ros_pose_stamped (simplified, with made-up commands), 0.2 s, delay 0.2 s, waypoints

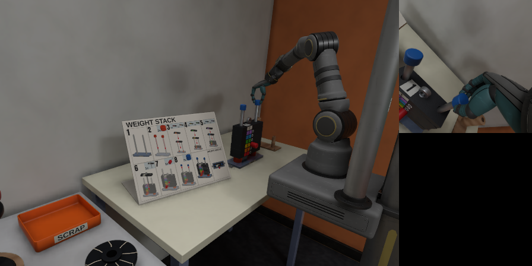R 484 -241 300, 1 0 -100, 100 0 1, 20, tips 13 20 105, 18 52 106, 4 53 105. Base. Camera -158 903 515, 63 -71 -30, -74 -67 5
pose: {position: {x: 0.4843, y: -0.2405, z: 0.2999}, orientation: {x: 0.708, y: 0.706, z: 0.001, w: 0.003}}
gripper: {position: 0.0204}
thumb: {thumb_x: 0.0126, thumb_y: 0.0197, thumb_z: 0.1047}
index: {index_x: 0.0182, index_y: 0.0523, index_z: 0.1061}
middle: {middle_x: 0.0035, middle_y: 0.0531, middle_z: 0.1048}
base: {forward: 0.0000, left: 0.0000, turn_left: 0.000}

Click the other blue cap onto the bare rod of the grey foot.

pose: {position: {x: 0.4841, y: -0.2404, z: 0.2919}, orientation: {x: 0.708, y: 0.706, z: 0.001, w: 0.003}}
gripper: {position: 0.0064}
thumb: {thumb_x: 0.0141, thumb_y: 0.0341, thumb_z: 0.1006}
index: {index_x: 0.0172, index_y: 0.0409, index_z: 0.1022}
middle: {middle_x: 0.0040, middle_y: 0.0496, middle_z: 0.1032}
base: {forward: 0.0000, left: -0.0001, turn_left: 0.000}
